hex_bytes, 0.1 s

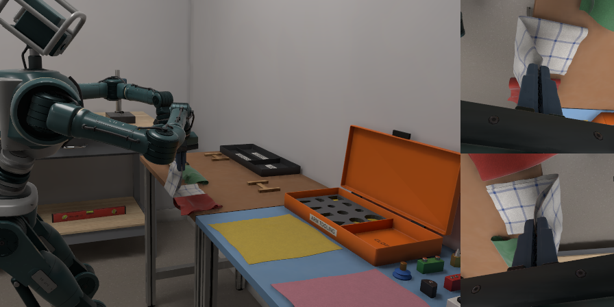R -159 411 1545, -1 96 28, -91 11 -40, 3. L -202 396 1643, 19 96 -19, 93 -11 35, 2. Base. Camera 526, 1 23 97, 100 -3 0

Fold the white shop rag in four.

8117C482D7A0800818FCD80F8418318587F97DCFFF800800800
